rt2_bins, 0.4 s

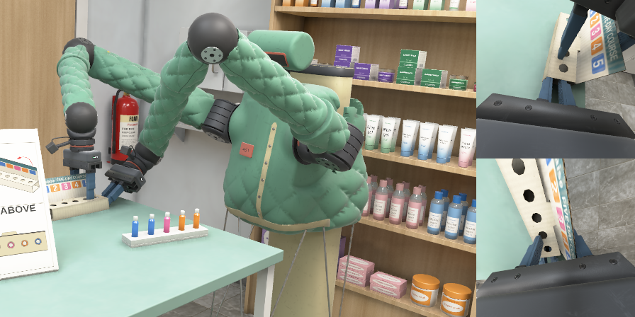R 661 -168 40, -1 8 -100, 13 -99 -8, 53. L 610 -143 16, 79 11 -61, 14 -99 0, 13. Camera 1449 1197 467, -70 -69 -19, -71 70 8

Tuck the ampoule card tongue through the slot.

0 127 133 128 128 127 128 159 128 128 128 128 128 128 225
